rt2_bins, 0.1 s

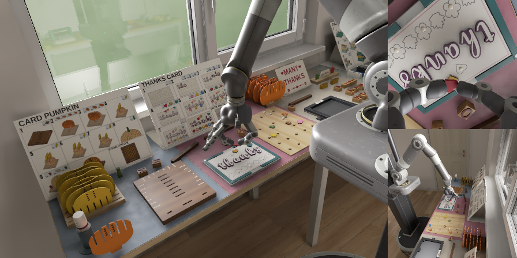R 509 136 60, 2 3 -100, 56 82 4, 12, tips 0 -20 158, 30 113 167, 0 16 160, -30 105 171. Base. Camera -277 681 701, 78 -37 -51, -48 -87 -10

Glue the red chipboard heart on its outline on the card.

0 129 131 120 129 127 136 255 128 128 128 128 128 128 128 128 128 128 128 128 128 128 128
